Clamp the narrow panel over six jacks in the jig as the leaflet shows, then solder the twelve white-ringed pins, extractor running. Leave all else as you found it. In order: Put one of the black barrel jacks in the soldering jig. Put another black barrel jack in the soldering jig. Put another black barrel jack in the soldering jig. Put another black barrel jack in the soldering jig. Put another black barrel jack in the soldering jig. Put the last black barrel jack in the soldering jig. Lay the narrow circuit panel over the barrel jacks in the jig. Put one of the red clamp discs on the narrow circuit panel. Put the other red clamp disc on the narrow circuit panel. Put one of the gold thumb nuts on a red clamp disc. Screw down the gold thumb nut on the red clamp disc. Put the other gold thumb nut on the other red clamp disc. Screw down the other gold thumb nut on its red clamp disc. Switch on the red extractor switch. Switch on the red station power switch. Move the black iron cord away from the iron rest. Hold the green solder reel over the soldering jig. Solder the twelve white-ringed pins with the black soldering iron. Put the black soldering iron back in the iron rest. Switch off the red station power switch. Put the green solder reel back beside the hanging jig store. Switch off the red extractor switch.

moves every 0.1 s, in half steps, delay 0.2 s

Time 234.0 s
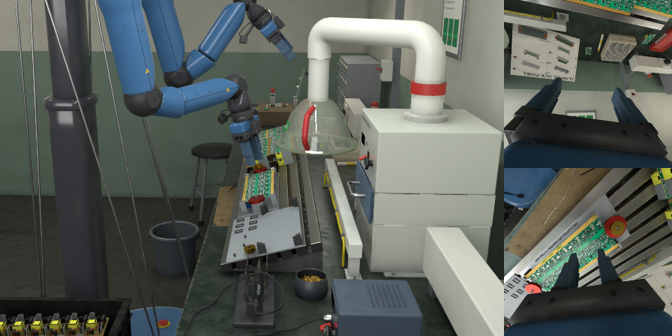C517 R501624671525597500549488586036e427566621 L531550745565575514498484599094e441565725

R494502377497494499500
R492502377496494499500
R493502375496494499500
R494504377
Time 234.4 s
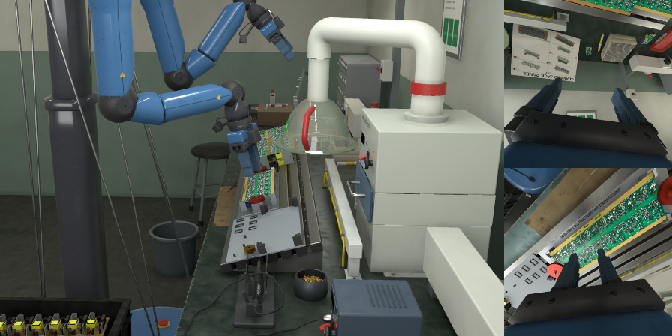C517 R500624644526597499544489589036e414566611 L531550745565575514498484599094e441565725

R494504377496496499500
R494502377496494499500
R494502377496494501500
R494502377496494499500
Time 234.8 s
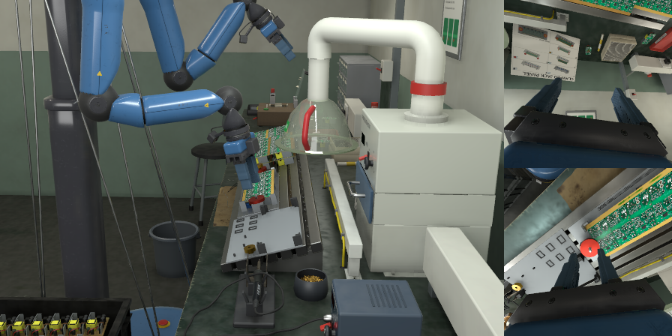C517 R499624620526597499541490591036e404565612 L531550745565575514498484599094e441565725

R493504375497494499500
R493504375498494501500
R495502374496494501500
R493502375496494499500
